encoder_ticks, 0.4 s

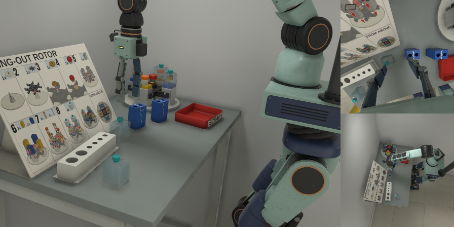R joints -42 41 -32 99 27 49 4, 514 159 136, -1 -1 -100, -11 -99 1, 74. Torso joints 398. Base. Camera -4 1139 468, 33 -88 -33, -92 -38 9
1569,2513,1681,3173,2356,2602,2093,74,398,0,0,2048

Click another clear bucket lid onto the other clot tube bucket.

1542,2563,1709,3139,2379,2579,2147,74,398,0,0,2048
